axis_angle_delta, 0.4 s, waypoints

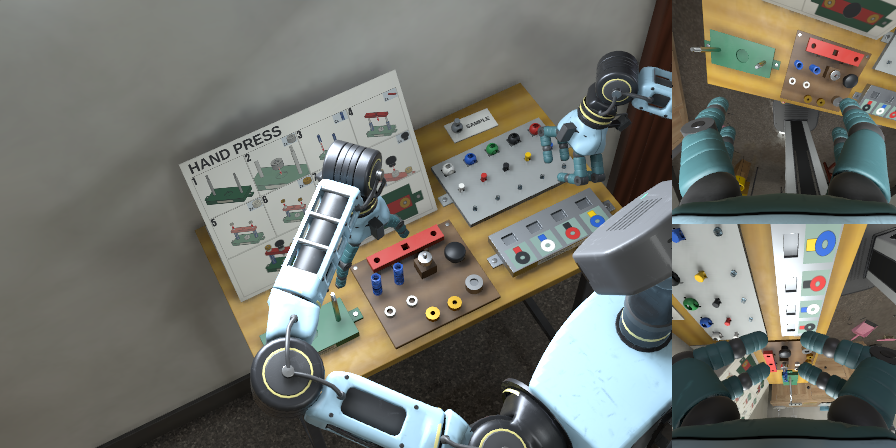R 401 -272 132, 9 36 -93, -96 28 2, 27, tips 19 -22 109, 19 22 109, -19 22 109, -19 -22 109. L 465 120 244, 0 0 -100, 0 -100 0, 112, tips 19 66 131, 19 -66 131, -19 -66 131, -19 66 131. Base. Camera -139 514 1458, 47 -27 -84, -64 -77 -11

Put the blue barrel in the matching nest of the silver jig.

right position: 16.2 3.2 -6.3; rotation: -0.05 -0.30 0.95 3.0; thumb: 0.0 0.0 0.0; index: 0.0 0.1 0.0; middle: 0.0 0.1 0.0; ring: 0.0 -0.1 0.0
left position: 0.1 0.0 0.0
base: 0.0 0.0 0.0
